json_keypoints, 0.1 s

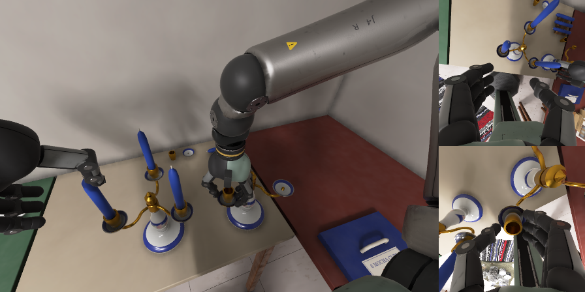R 395 -144 209, 0 1 -100, -43 -90 -1, 38, tips 0 -29 145, 23 27 147, 0 27 147, -23 27 146. L 351 121 401, 32 -13 -94, 9 -98 17, 64, tips 0 42 145, 23 -40 147, 0 -40 147, -23 -40 147. Base. Camera 133 -28 620, 71 -26 -66, -34 -94 0
{"right": {"points": [395.0, -145.5, 329.4, 407.3, -118.0, 209.6, 382.3, -170.8, 209.2], "thumb": [0.0, -28.8, 144.9], "index": [23.0, 27.5, 146.5], "middle": [0.0, 27.3, 146.7], "ring": [-23.0, 27.1, 146.3]}, "left": {"points": [312.8, 136.4, 514.2, 354.9, 79.5, 408.5, 346.9, 162.3, 394.4], "thumb": [0.0, 41.7, 145.0], "index": [23.0, -39.9, 146.6], "middle": [0.0, -40.4, 146.9], "ring": [-23.0, -39.8, 146.8]}, "base": [0.0, 0.0, 0.000]}

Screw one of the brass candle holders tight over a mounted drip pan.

{"right": {"points": [393.8, -148.7, 329.6, 392.4, -117.8, 210.0, 394.5, -176.3, 209.2], "thumb": [0.0, -29.3, 144.8], "middle": [0.0, 27.6, 146.5], "ring": [-23.0, 26.6, 146.2]}, "left": {"points": [312.6, 136.5, 514.3, 354.7, 79.5, 408.7, 346.8, 162.4, 394.5], "thumb": [0.0, 41.6, 145.0], "index": [23.0, -40.2, 146.7], "middle": [0.0, -40.7, 146.9], "ring": [-23.0, -39.3, 146.9]}, "base": [0.1, 0.2, 0.000]}
